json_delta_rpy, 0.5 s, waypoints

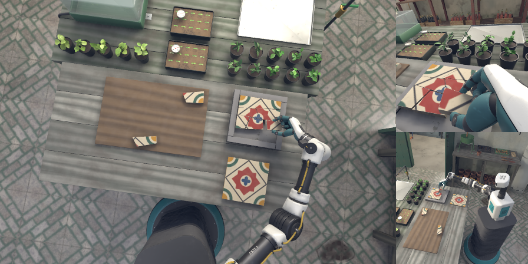R 493 -632 910, 30 64 -70, 91 -42 1, 22, tips 15 21 124, 15 71 125, 6 45 63, -10 43 56, -22 42 51. Base. Camera 465 -252 2042, 10 -3 -99, -32 -95 0

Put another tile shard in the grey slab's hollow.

{"arm": {"position": {"x": 4.0, "y": 1.0, "z": -19.2}, "rotation": {"roll": -8.2, "pitch": 3.3, "yaw": -0.6}, "grip": 0.07, "thumb": {"thumb_x": 1.5, "thumb_y": 18.1, "thumb_z": -4.1}, "index": {"index_x": 2.5, "index_y": -18.7, "index_z": -4.9}, "middle": {"middle_x": 0.0, "middle_y": 0.1, "middle_z": 0.0}, "ring": {"ring_x": -0.1, "ring_y": 0.3, "ring_z": -0.2}, "little": {"little_x": 0.7, "little_y": -0.9, "little_z": 0.7}}, "base": {"forward": -0.1, "left": -0.1, "turn_left": 0.0}}
